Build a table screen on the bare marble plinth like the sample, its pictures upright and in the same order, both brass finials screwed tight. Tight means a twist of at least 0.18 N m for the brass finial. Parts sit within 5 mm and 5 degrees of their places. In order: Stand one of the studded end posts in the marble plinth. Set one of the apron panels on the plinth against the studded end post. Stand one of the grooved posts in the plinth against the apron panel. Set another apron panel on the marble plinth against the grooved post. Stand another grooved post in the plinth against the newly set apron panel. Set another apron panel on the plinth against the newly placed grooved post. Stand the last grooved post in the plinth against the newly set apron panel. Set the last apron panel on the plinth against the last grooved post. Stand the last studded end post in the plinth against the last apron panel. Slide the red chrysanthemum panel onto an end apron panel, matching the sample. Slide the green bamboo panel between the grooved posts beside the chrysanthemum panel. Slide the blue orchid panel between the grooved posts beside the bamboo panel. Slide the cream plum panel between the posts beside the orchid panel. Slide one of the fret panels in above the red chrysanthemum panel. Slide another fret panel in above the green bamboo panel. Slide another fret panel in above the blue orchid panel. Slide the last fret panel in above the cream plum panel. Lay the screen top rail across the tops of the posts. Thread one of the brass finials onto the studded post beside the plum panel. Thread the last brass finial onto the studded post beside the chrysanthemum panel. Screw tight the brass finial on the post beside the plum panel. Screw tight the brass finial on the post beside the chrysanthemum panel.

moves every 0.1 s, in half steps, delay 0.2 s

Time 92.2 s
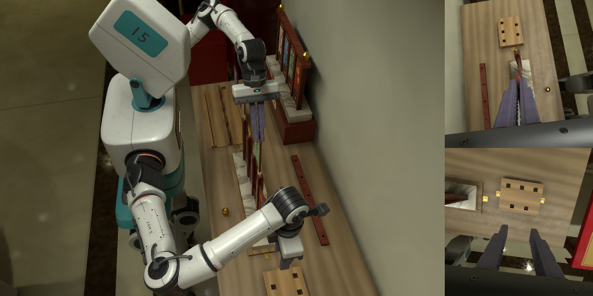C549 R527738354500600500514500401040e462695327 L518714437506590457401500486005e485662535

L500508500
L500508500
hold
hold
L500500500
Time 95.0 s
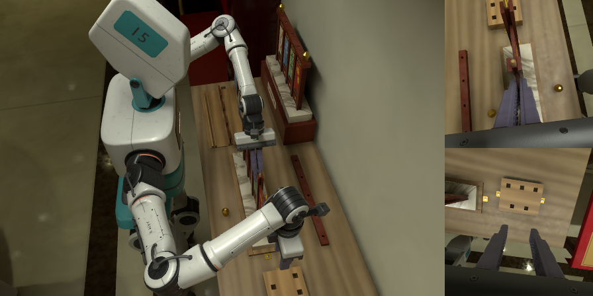C549 R527738354500600500514500401040e462695327 L518764437506590457401500486005e495678535

hold
hold
hold
L500492500
L500480500
L500460502
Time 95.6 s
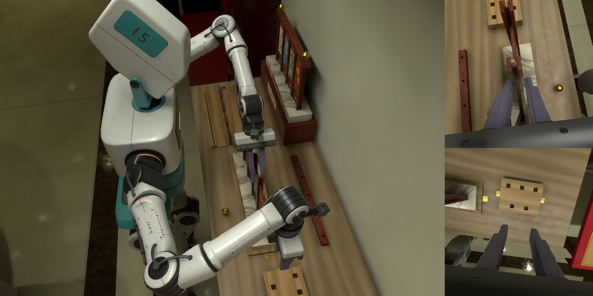C549 R527738354500600500514500401040e462695327 L518764437506590457401500486022e495678535

L499434504
L499412506
L499400508
L498412526
L496442560e468480555
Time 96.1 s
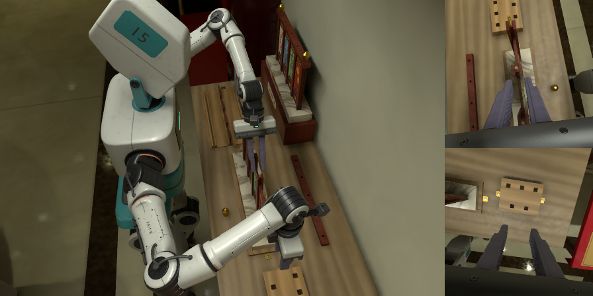C549 R527738354500600500514500401040e462695327 L518748438507590457401500486022e492674537

L493472590
L492492604
L490502606
L490504606
L492504606e446524580
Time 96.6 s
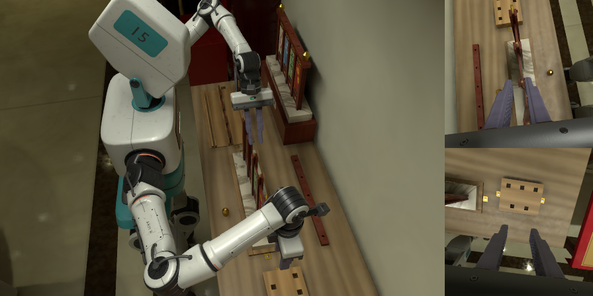C549 R527738354500600501514501401040e462695327 L516737461507590456401500485022e481672559

L492504606
L492504606
L492504606
L492506606
L490510606e435534548
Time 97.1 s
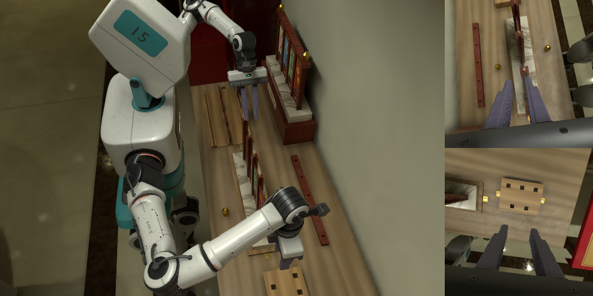C549 R527738354500600501514501401040e462695327 L514737491507590456401500485022e465682580

L490514606
L490518606
L492526604
L493532602
L491536602
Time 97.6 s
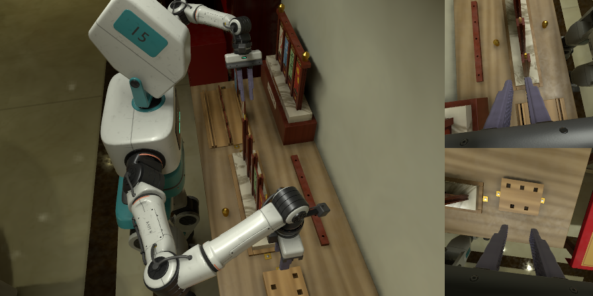C549 R527738354500600501514501401040e462695327 L512742519507590456401500486022e447693592

L491534600
L491534600
L491536600
L491536600
L491536602
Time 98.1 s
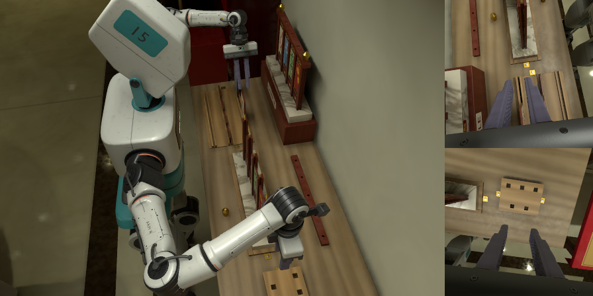C549 R527738354500600501514501401040e462695327 L509751547507590456401500486022e433703596

L491534600
L489536600
L491536600
L491536600
L491534600
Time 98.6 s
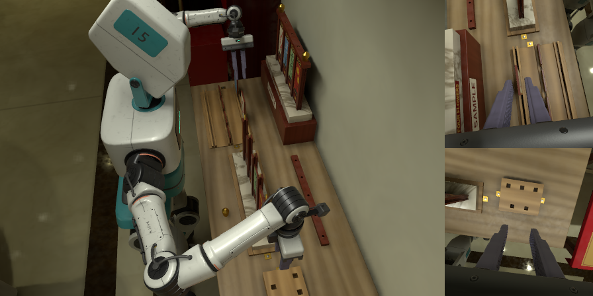C549 R527738354500600501514501401040e462695327 L507761574506590456401500486022e428707596

L491534600
Re500502500 L490532596502500500503e523490498
L489530587
L494522572
L494516548
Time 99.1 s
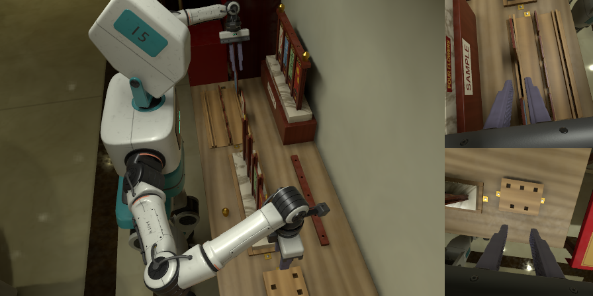C549 R527738354500600500514500401040e462695327 L504770601506590456401500486022e433706596

L498508526
hold
hold
hold
L500500500
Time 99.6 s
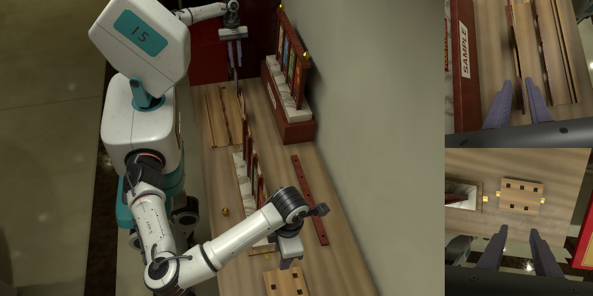C549 R527738354500600500514500401040e462695327 L503772607506590457401500486025e436706596

hold
hold
L500510500
L500524500
L498540500
L498548500
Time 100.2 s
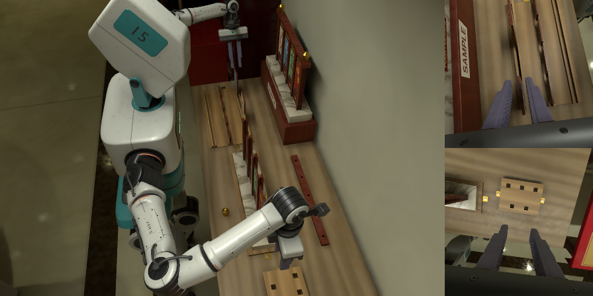C549 R527738354500600500514500401040e462695327 L503774607506590457401500486025e436706596

L500542500
L500530500
L500514500
hold
hold
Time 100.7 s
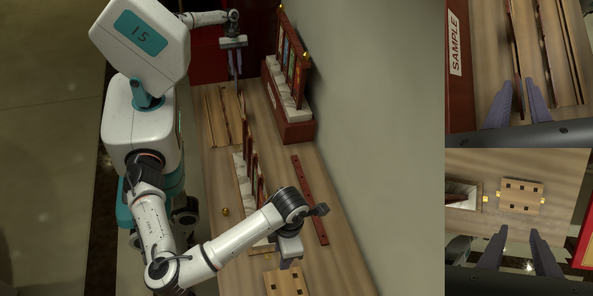C549 R527738354500600500514500401040e462695327 L503784607506590457401500486025e438708596

hold
L500500500500500500475
hold
hold
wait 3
L500498500
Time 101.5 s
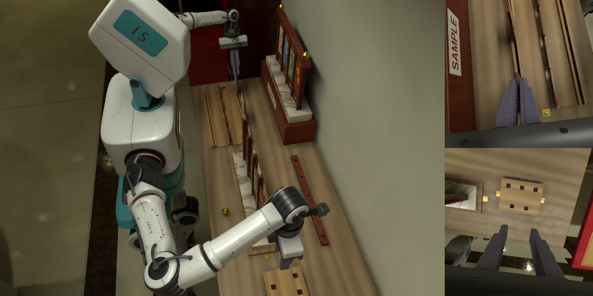C549 R527738354500600500514500401040e462695327 L503784607506590457401500486005e438708596

L500488500
L502472500
L500446500
L500422500
L500406500
L500398500
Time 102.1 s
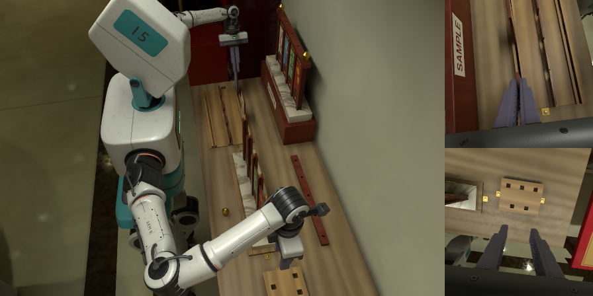C549 R527738354500600500514500401040e462695327 L503775607506590457401500486005e436706596

L500394500e509472495
L501394496e511466494
L500394488
L500402474
L505424446
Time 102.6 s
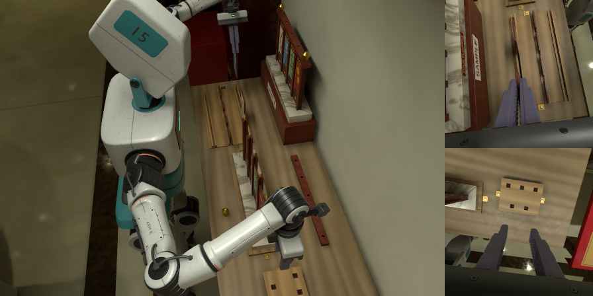C549 R527738354500600500514500401040e462695327 L503747607507590457401500485005e437699595

L508446418
L508458404
L507464398
L507466398
L509466398
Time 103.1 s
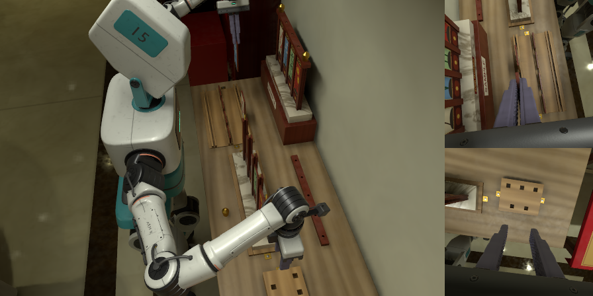C549 R527738354500600500514500401040e462695327 L505729588506591458401500486005e434698595

L510466396
L510466396e507478495
L510466396
L510466396
L509466398
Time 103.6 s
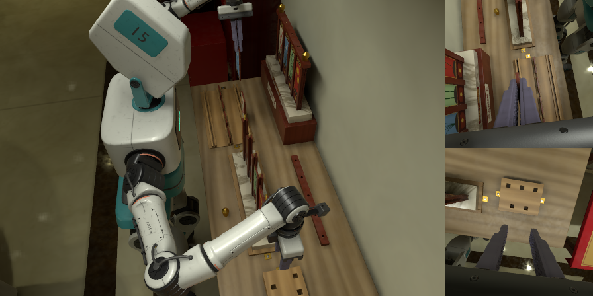C549 R527738354500600500514500401040e462695327 L506720561506590458401500485005e437694594

L509466398
L509466398e532460481
L509466398e532454477
L509466398
L507470398
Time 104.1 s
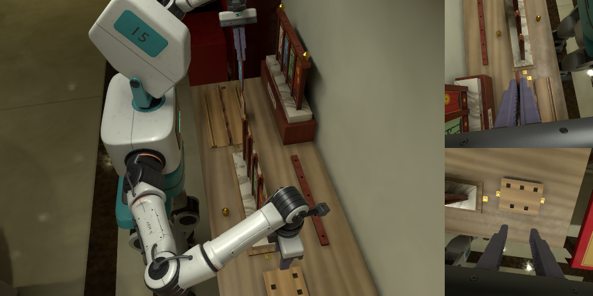C549 R527738354500600500514500401040e462695327 L508711533506590458401500486005e445683589

L510480396
L510488394e539458462
L510494394e540456458
L510498394e540460454
L510502394
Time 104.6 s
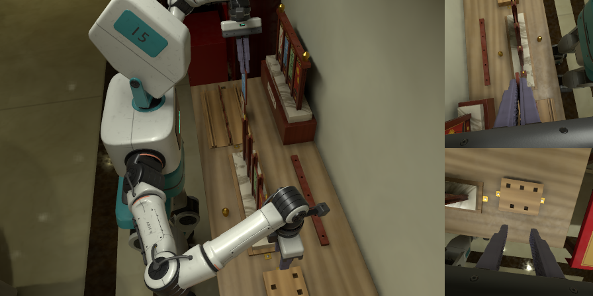C549 R527738354500600500514500401040e462695327 L511705504506590457401500486005e457671579

L510504394
L512502395
L511504400e539468438
L509512414
L508520432
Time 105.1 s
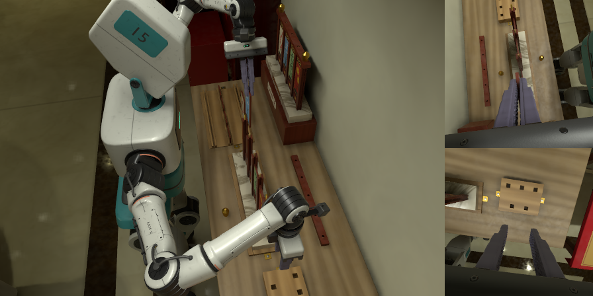C549 R527738354500600500514500401040e462695327 L513706478506590458401500486005e467664566

L508524455
L504520474
L502510490
L500502498
hold
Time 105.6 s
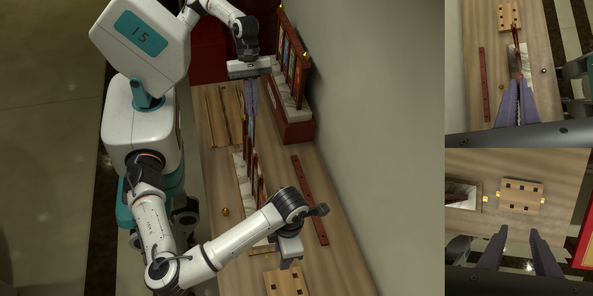C549 R527738354500600500514500401040e462695327 L514711462506590457401500486005e474661556

hold
L501508494
L502516488
L502520490
L501522496
L498518500
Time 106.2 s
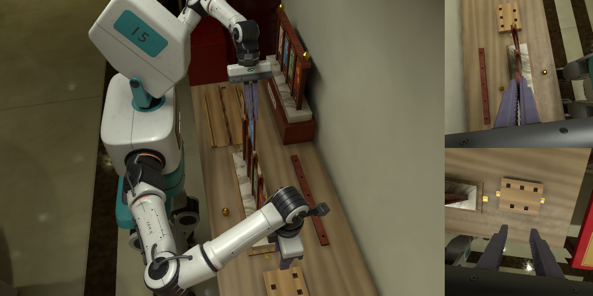C549 R527738354500600500514500401040e462695327 L515714460506590457401500486005e475661555

L500510502
L500508502
L500508500
hold
hold
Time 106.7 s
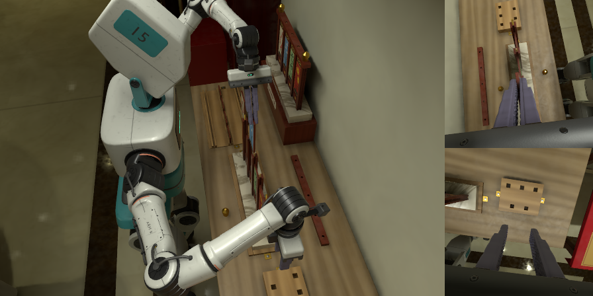C549 R527738354500600500514500401040e462695327 L514717460506590457401500486005e476662555

hold
L500512500
L500526500
L500548500e503508505
L500566500
L500578500
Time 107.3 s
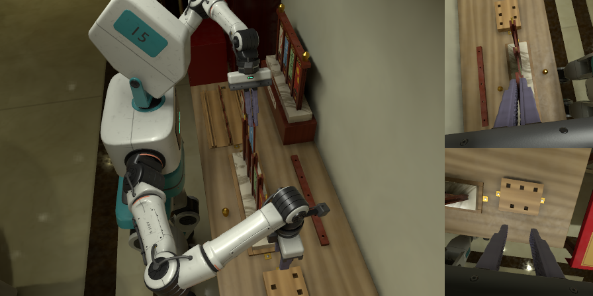C549 R527738354500600500514500401040e462695327 L515721460506590457401500486005e476664556

L500584500
L500584502
L500584502
L500584500e517518493
L500580500
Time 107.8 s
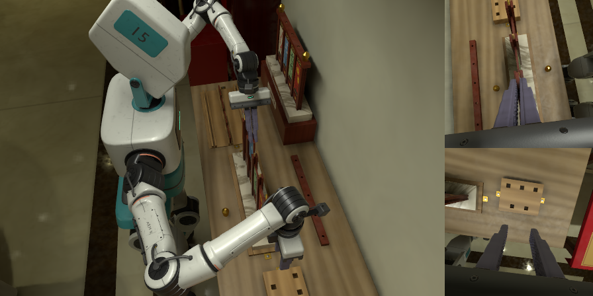C549 R527738354500600500514500401040e462695327 L515744460506590457401500486005e481671557

L500568500
L498556500
L500538500
L500522500
L500510500
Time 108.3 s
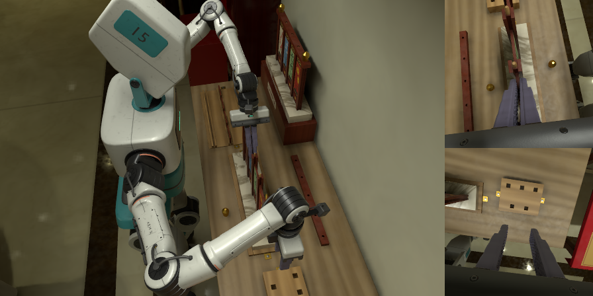C549 R527738354500600500514500401040e462695327 L514761460506590457401500486005e485675555

hold
hold
L500502502500500500517
hold
hold
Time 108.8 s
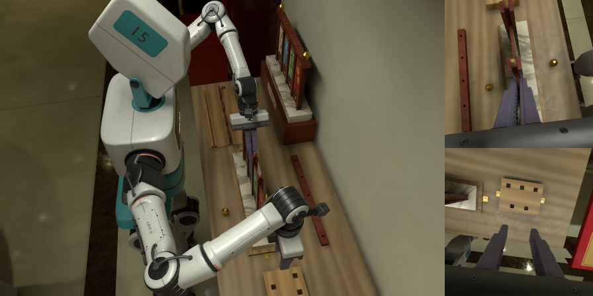C549 R527738354500600500514500401040e462695327 L514764460506590457401500486005e486676555

hold
hold
hold
L500492500
L502480500
L502458502
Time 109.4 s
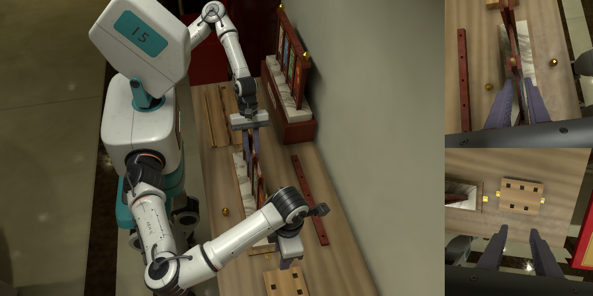C549 R527738354500600500514500401040e462695327 L514765460506590457401500486022e486676554

L500430502
L499410506
L499398508e470466511
L497414530
L497446566
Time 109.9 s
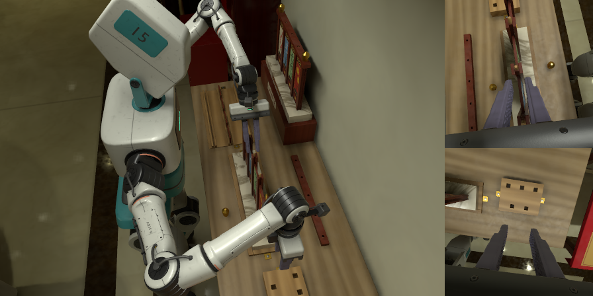C549 R527738354500600500514500401040e462695327 L515750461507590457401500485022e482672557

L496478595
L496496607
L494504608e439534571
L494506608e437534562
L496510609
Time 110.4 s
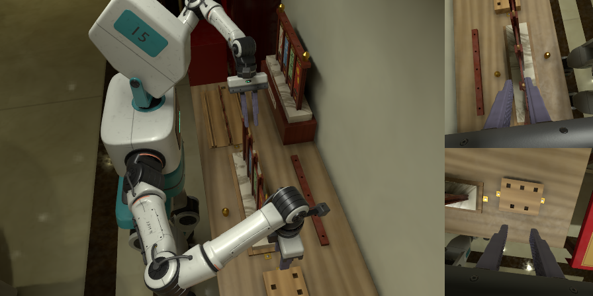C549 R527738354500600501514501401040e462695327 L514737479507590456401500486022e469674572

L496518609
L496530607
L497542603
L498554597
L499562591e454540522
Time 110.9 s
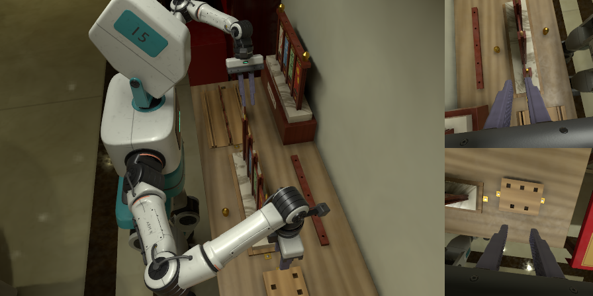C549 R527738354500600501514501401040e462695327 L513742511507590456401500486022e449689590

L497568587e458536517
L498566585
L497566587
L497566589
L495558588502500500503
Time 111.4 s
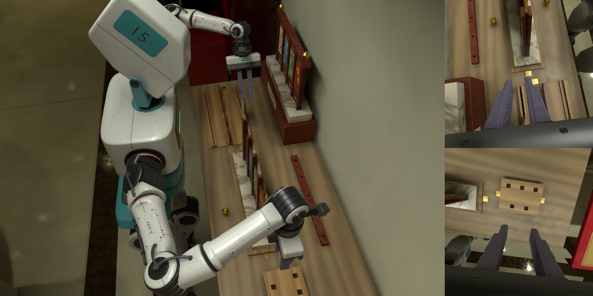C549 R527738354500600501514501401040e462695327 L512759536506590456401500486022e438700595

L493546586
L492532570
L494518548
L498508526
L498502510
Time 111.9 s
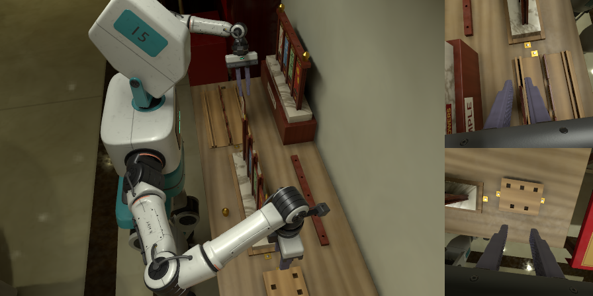C549 R527738354500600500514500401040e462695327 L511771556506590456401500486023e432705596

hold
hold
hold
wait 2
L500512500
L500524500
